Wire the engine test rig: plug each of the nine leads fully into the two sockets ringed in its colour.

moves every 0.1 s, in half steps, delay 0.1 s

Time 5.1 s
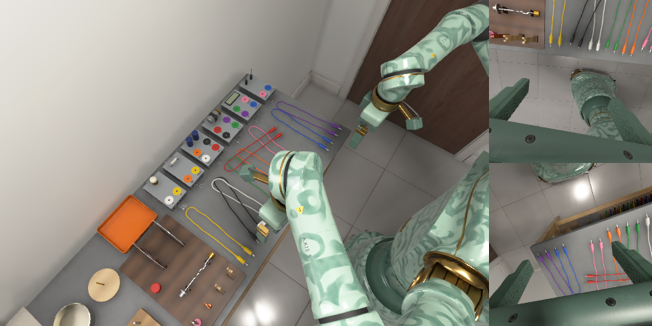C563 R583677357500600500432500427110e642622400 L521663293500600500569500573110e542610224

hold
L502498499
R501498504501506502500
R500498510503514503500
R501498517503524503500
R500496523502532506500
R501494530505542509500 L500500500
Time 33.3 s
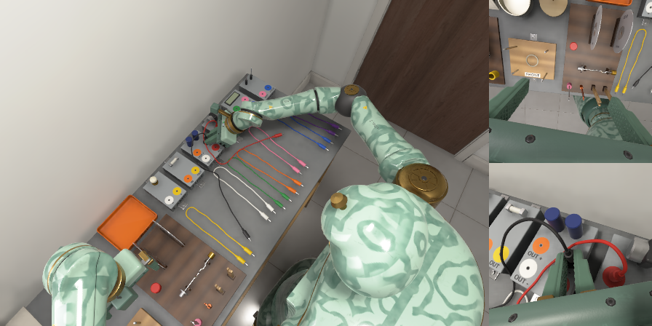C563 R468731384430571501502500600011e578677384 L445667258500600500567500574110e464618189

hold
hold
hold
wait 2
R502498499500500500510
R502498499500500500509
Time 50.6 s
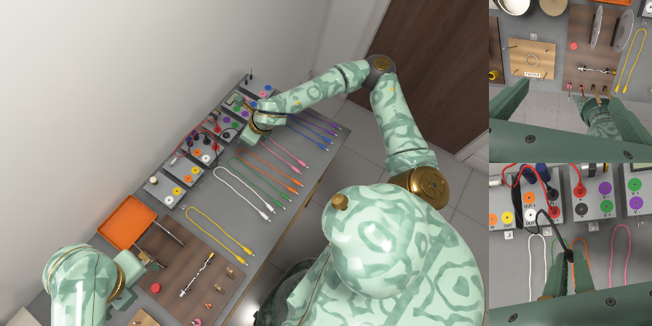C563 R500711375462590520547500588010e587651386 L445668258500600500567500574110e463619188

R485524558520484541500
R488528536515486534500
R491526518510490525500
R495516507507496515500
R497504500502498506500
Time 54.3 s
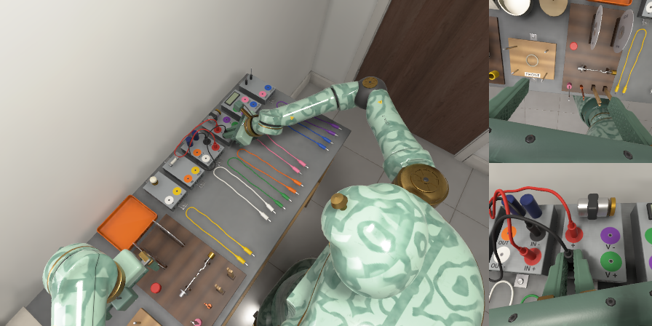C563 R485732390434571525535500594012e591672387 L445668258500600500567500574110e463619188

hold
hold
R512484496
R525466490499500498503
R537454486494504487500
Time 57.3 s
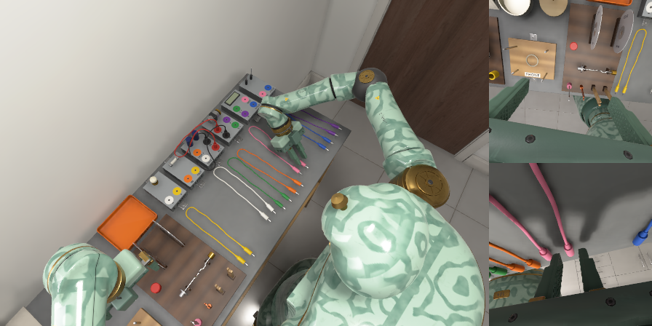C563 R551739367552571453566500575023e587664387 L445668258500600500567500574110e463619188

R502510499
hold
hold
R500500500501500502476
hold
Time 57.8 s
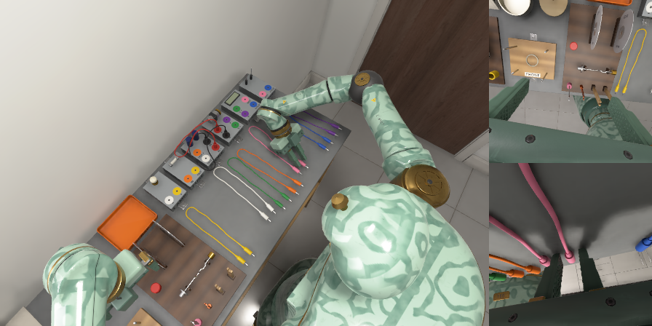C563 R551741367553570453567500575023e585666387 L445668258500600500567500574110e463619188

hold
hold
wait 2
R498482501508494509500
R495464507515488519500
R488450517521484527500
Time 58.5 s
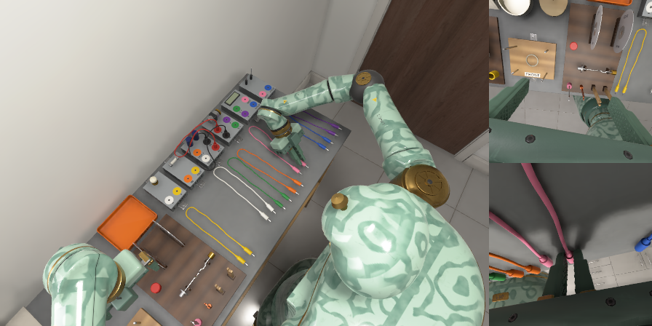C563 R551740367552573455565501576010e587664387 L445668258500600500567500574110e463619188

R481442531523482532500
R474440547524480537500
R469442561524480537500
R464446573523480538500
R459450579521480539500
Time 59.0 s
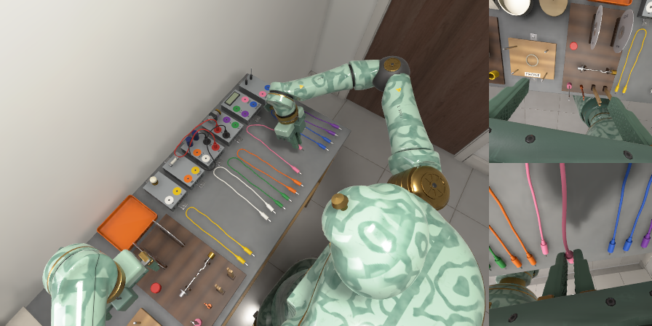C563 R545724378531593481551500586010e598653388 L445668258500600500567500574110e463619188

R455458585520480541500
R453462589518480542500
R451468593517480543500
R451476593515480542500
R452484590514480543500e518516501
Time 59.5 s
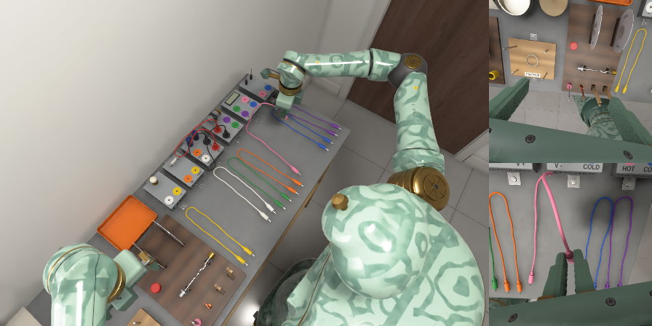C563 R533713401494600501533501594011e607651387 L445668258500600500567500574110e463619188

R452492584511480545500
R455500575509480547500
R457510568508480545500
R460520555506480546500
R466528540504482546500
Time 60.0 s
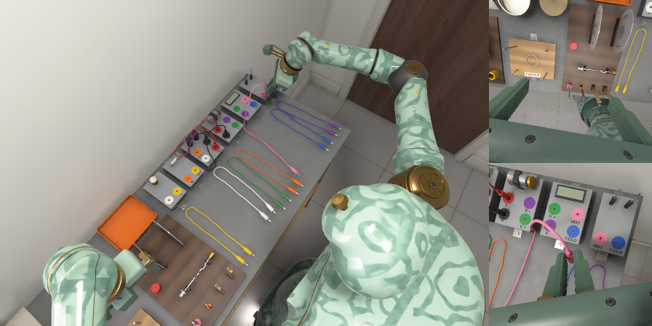C563 R520711423454589506514501599011e610658388 L445668258500600500567500574110e463619188

R476528524503486539500
R484526513503488529500
R493516503500494516500
R497506500499498506500
hold
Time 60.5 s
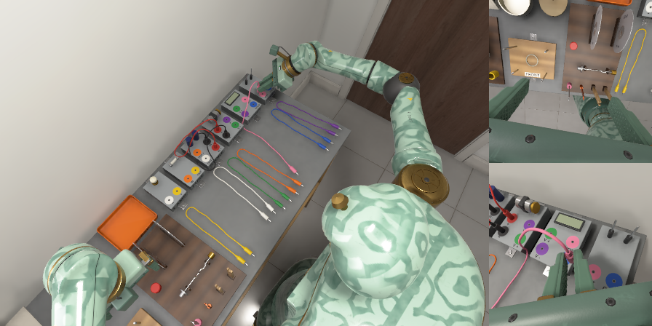C563 R514717430429571501501500600011e611669387 L445668258500600500567500574110e463619188

hold
hold
hold
R500500497
hold
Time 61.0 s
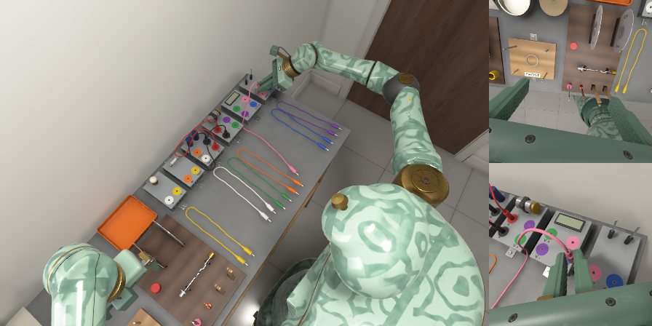C563 R514717430429571500501500600011e611669387 L445668258500600500567500574110e463619188

hold
hold
R473498501
R448500503500500497500
R444508504
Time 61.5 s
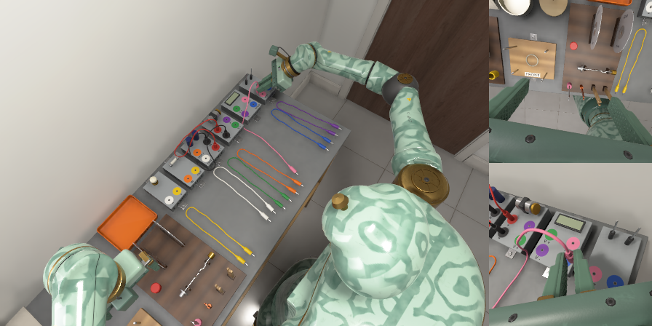C563 R510718430429571500500501600011e605669388 L445667258500600500567500574110e463619188

R454516504500502497500
R474526503502502499500
R490532500
R499530498
R502522499
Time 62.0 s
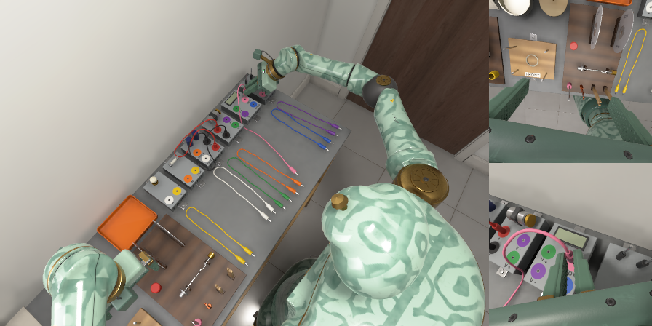C563 R501723431431572501501500600011e597672388 L445668258500600500567500574110e463619188

R502518499
R500516500
R500520500
R502528499
R502534499
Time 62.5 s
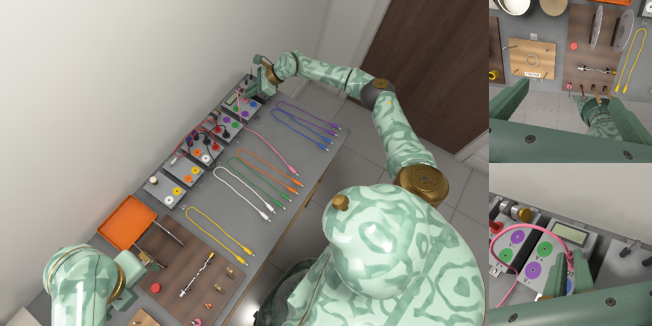C563 R501728431430572501501500600011e597675388 L445667257500600500567500574110e463619188

R502542499
R500540500
R500528500
R500516500
R500504500 L498500504
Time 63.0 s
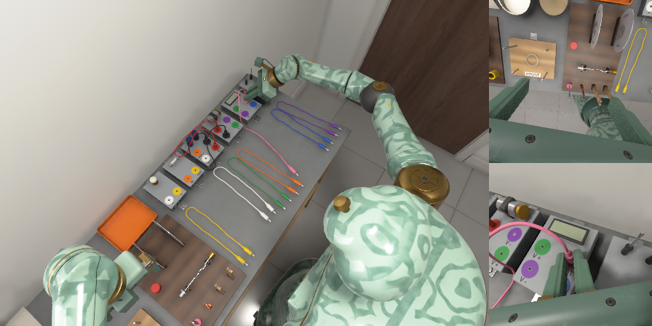C563 R501730431429570501502500600011e597677387 L445668257500600500567500574110e463619188

R497502500
hold
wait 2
R500500500
hold
hold
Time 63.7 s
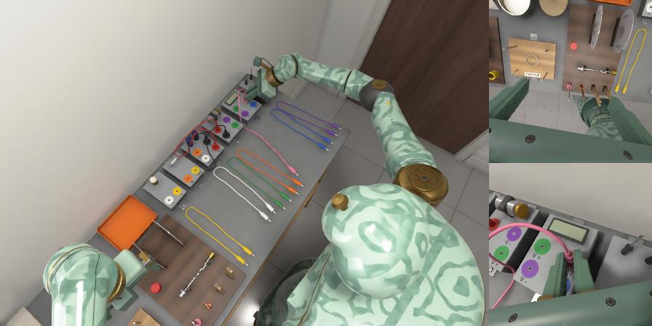C563 R501730431431572501501500600011e597676387 L445668258500600500567500574110e463619188

hold
R500500500500500500510
R500500500500500500509
R500498500
R512486498
R524470498
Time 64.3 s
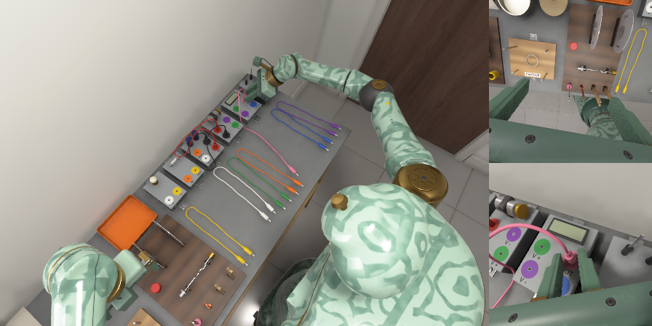C563 R501730431431572501501500600021e596676387 L445668258500600500567500574110e463619188

R543466499
R558470499
R546482499
R517492499
hold
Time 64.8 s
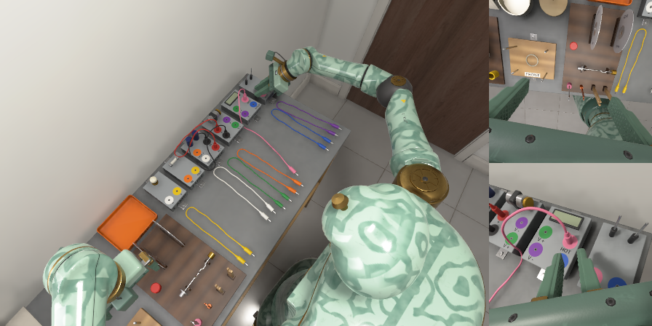C563 R512723431431572501502500600020e608671388 L445667258500600500567500574110e463619188

hold
hold
hold
R500498500
R501498502
hold
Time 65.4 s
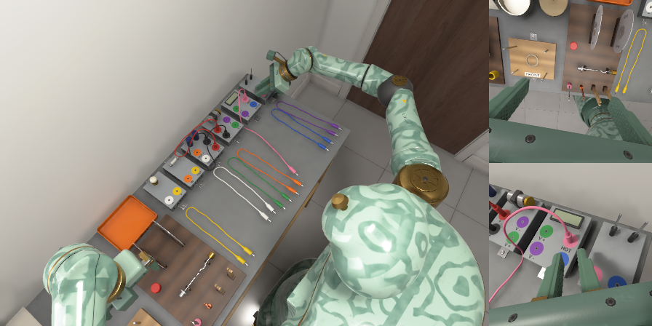C563 R512723431431572501501500600020e608671388 L445668258500600500567500574110e463619188

hold
hold
R517480492499508486504
R532460482500518472500
R541456465498524466500
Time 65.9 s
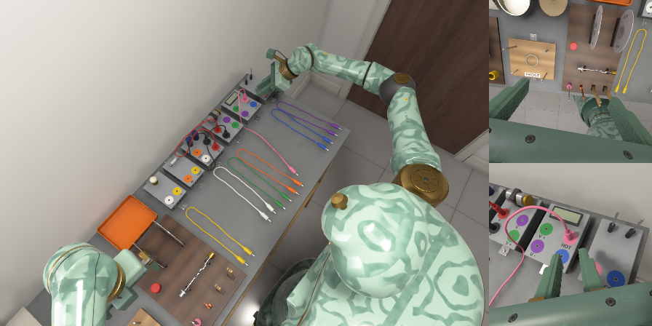C563 R514720430436577503505500600024e609669388 L445668258500600500567500574110e463619188

R544464446494528461500
R545478431492528458500
R543486419490530459500
R540496406489528460500
R540504396486528460500
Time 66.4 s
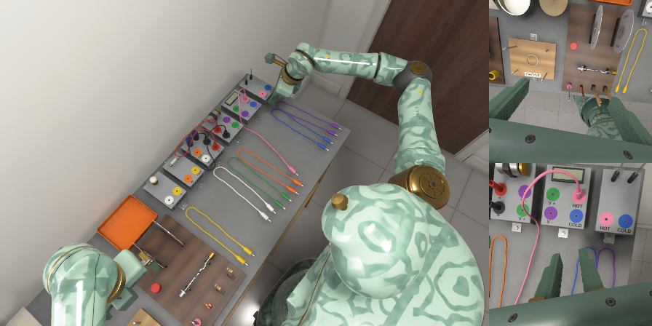C563 R526713413469594510531500595024e613657387 L445668258500600500567500574110e463619188

R536514392483528460500e470474501
R533520388481528461500e460478501
R532524390480528462500
R530530394477528465500
R528536401475528466500
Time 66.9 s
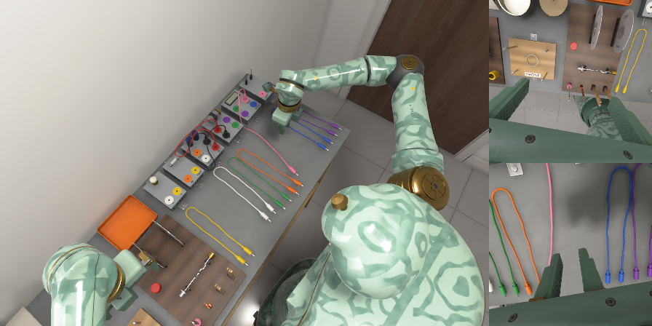C563 R535719384505600498555499584024e605652387 L445668258500600500567500574110e463619188

R525536410472528466500
R521536421471528467500
R520536435472526471500
R515530457475522479500
R510520477482518484500
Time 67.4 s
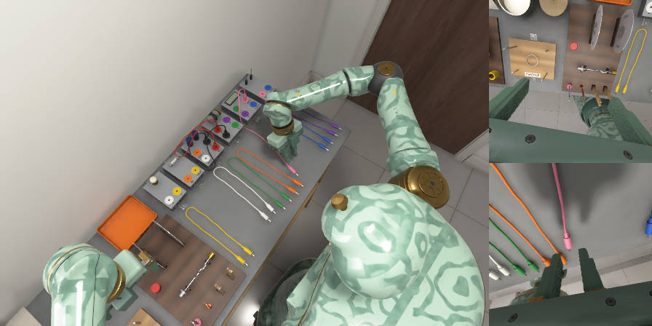C563 R541729363529591469574499567024e595658388 L445668258500600500567500574110e463619188

R504510489490510490500
hold
hold
hold
R507514497488498492500
R512528490476498483500
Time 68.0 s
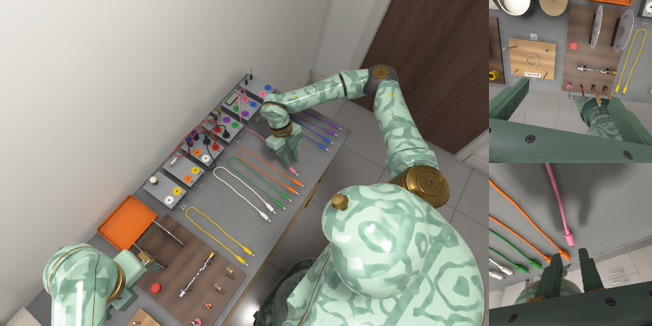C563 R541731361532587461578499562024e593662388 L445668258500600500567500574110e463619188

R511536491474498480500
R506538495475498482500
R503530497484498487500
R502520499
R502510499500500500500
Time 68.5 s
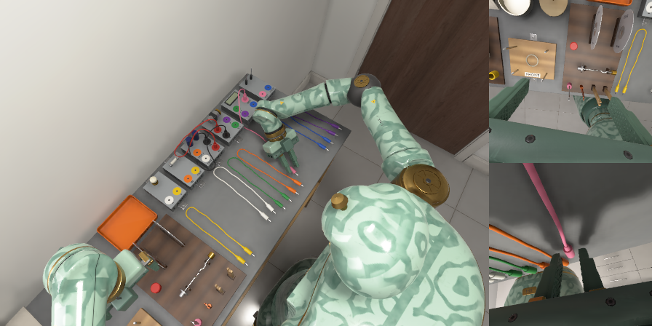C563 R543740359545571445577500564024e584669387 L445668258500600500567500574110e463619188

hold
hold
R501502502500500500476
hold
R500502500501500502500
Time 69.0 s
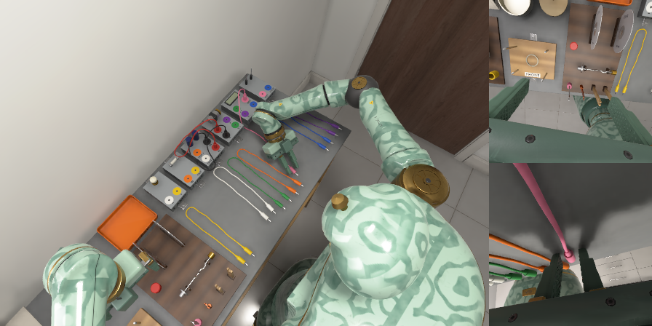C563 R543741359545570445577500564020e584670386 L445668258500600500567500574110e463619188

hold
R500502497
hold
hold
R498484501509496508500
R498466507518492516500
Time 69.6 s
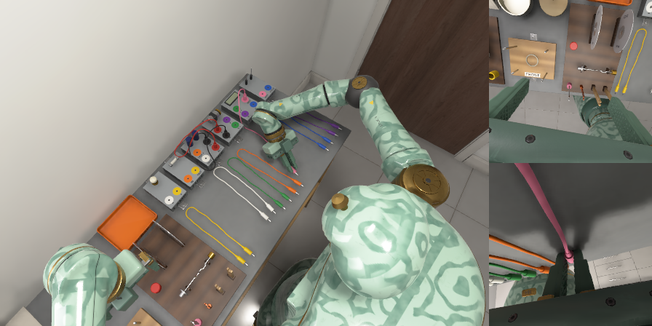C563 R543741360545571446577500564010e584670387 L445668258500600500567500574110e463619188

R498448520526490526500
R496442537529488530500
R493440555531486532500
R491442569529484530500
R490446580531484532500
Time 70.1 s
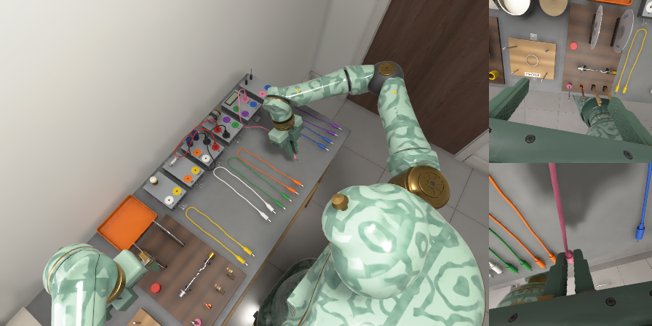C563 R542726370528592472569501573010e596658388 L445668258500600500567500574110e463619188

R489450588529486533500
R488456597528486534500
R487462605529486536500
R486468607527486537500e553496493
R484474605524486537500
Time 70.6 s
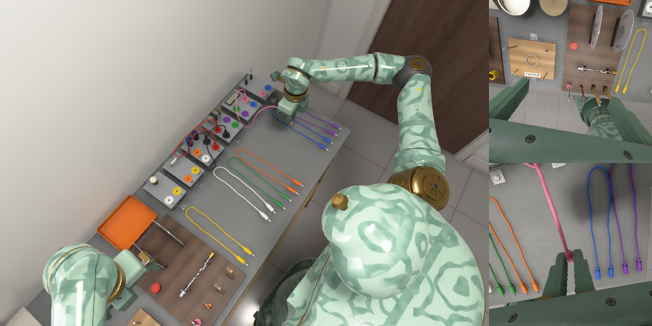C563 R538713399495600503556501583010e613652386 L445668258500600500567500574110e463619188

R483482603526486538500
R485490599524486540500
R483500591523484541500
R481508579523484541500
R480518565521486542500
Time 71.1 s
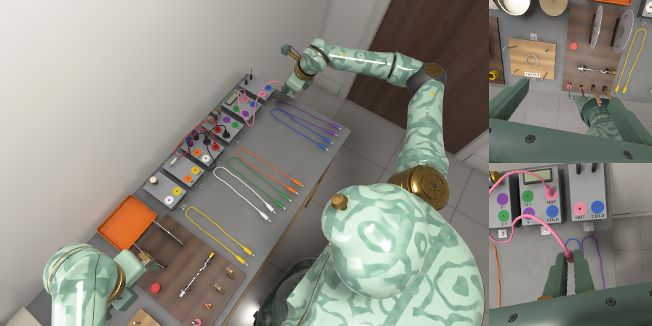C563 R534711422462590519545501589010e622657385 L445668258500600500567500574110e463619188

R480526552518486542500
R485530533515488534500
R490526516510492525500
R494516505505496516500
hold
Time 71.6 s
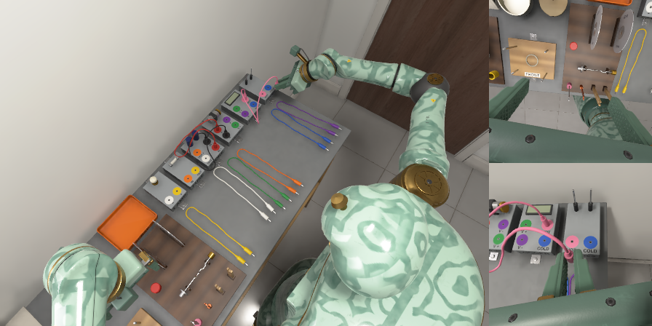C563 R530717433435572525535500594010e628665383 L445668258500600500567500574110e463619188

hold
hold
hold
hold
hold
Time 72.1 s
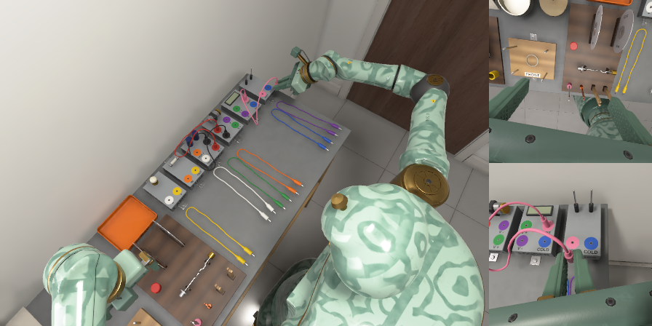C563 R529717433434570525535500594010e628665383 L445668258500600500567500574110e463619188

hold
hold
hold
hold
hold
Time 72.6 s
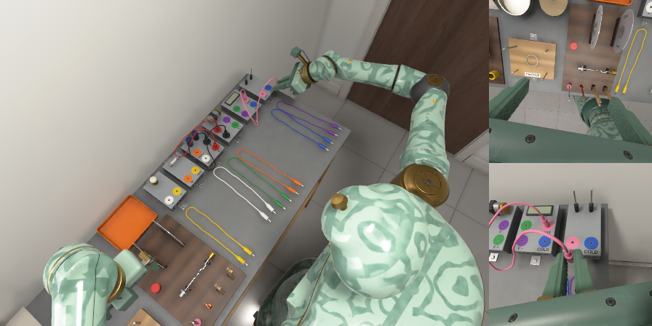C563 R529718433434571525535500594010e628665383 L445668258500600500567500574110e463619188

hold
R476500509
R451500519499500498500
R447508520
R457516517
R476524512
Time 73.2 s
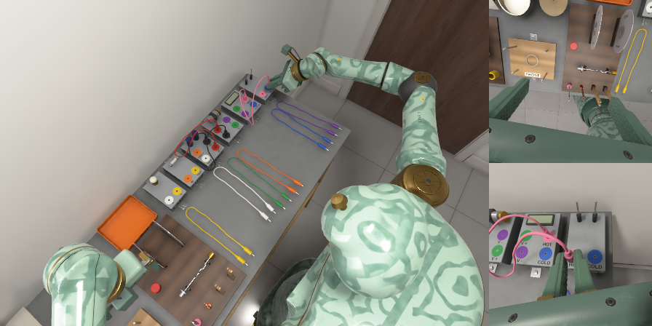C563 R521719436434571524535501594010e619666386 L445668258500600500567500574110e463619188

R491532505
R498530501
R502524499
R502518499
R502516499
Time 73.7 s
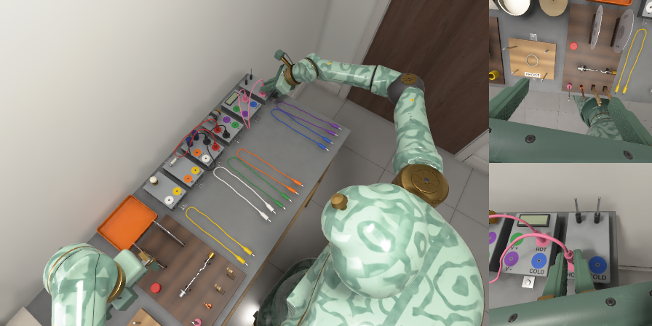C563 R518726437434571524535501594010e615669387 L445668258500600500567500574110e463619188

R502518499
R502526499
R499534498e490504500
R499530498e490504500
R499528498499500496500
